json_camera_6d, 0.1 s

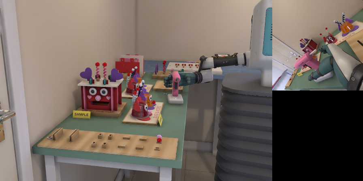R 204 -47 1454, -40 31 -86, -92 -14 37, 96, tips 15 -13 123, 21 106 124, 4 106 125, -12 107 121, -28 104 102. Base. Camera 434, 0 -96 -27
{"arm": {"position": [0.204, -0.047, 1.454], "rotation": [0.004, -0.939, -0.344, -0.917, -0.141, 0.374], "gripper": 0.096, "thumb": [0.015, -0.013, 0.123], "index": [0.021, 0.106, 0.124], "middle": [0.004, 0.106, 0.125], "ring": [-0.012, 0.107, 0.121], "little": [-0.028, 0.104, 0.102]}, "base": [0.000, 0.000, 0.000]}

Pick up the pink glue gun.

{"arm": {"position": [0.198, -0.042, 1.442], "rotation": [0.004, -0.939, -0.344, -0.918, -0.140, 0.372], "gripper": 0.090, "thumb": [0.015, -0.003, 0.125], "index": [0.021, 0.099, 0.125], "middle": [0.004, 0.098, 0.125], "ring": [-0.012, 0.098, 0.121], "little": [-0.028, 0.098, 0.105]}, "base": [0.000, 0.000, 0.000]}
